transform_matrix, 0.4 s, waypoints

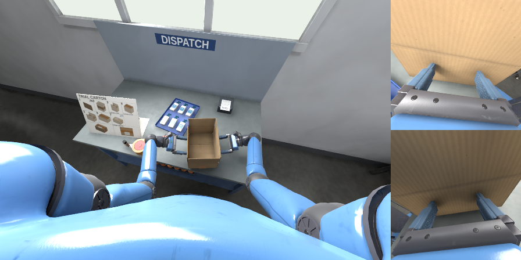R 494 -105 85, -10 90 -42, 99 12 3, 94. L 466 113 85, 12 -90 -42, -99 -12 -3, 94. Base. Camera 100 8 877, 53 6 -85, 11 -99 0
right matrix: -0.082 0.992 -0.096 0.494 0.414 0.122 0.902 -0.105 0.906 0.034 -0.421 0.085; gripper: 0.094
left matrix: 0.026 -0.992 0.124 0.466 -0.420 -0.124 -0.899 0.113 0.907 -0.029 -0.420 0.085; gripper: 0.094
base: 0.000 0.000 0.000

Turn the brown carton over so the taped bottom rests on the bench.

right matrix: -0.074 0.992 -0.101 0.495 0.419 0.123 0.900 -0.123 0.905 0.025 -0.424 0.082
left matrix: 0.036 -0.992 0.122 0.463 -0.420 -0.126 -0.899 0.131 0.907 -0.019 -0.421 0.082
